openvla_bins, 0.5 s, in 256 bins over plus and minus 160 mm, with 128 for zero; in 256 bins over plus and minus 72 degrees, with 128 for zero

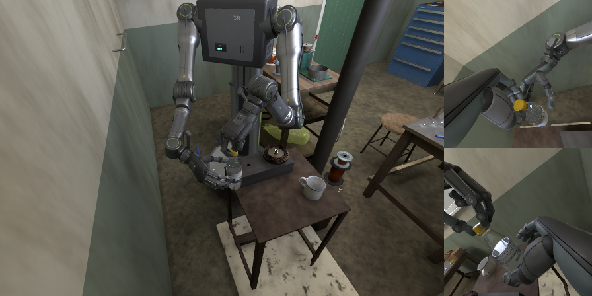R 18 91 855, 94 14 31, 15 65 -74, 88, tips 18 3 148, 25 108 149, 5 109 149, -15 110 145, -33 111 128. L 43 5 782, 5 74 67, 79 -43 42, 22, tips 16 -34 147, 29 -73 149, 7 -75 149, -12 -51 66, -26 -50 60. Camera 1561, -5 -74 -67

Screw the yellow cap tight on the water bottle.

128 128 128 128 128 128 198 128 128 128 128 128 128 128 128 128 128 128 128 128 128 128 115 129 128 129 127 128 16 128 128 128 128 128 128 128 128 128 128 128 128 128 128 128
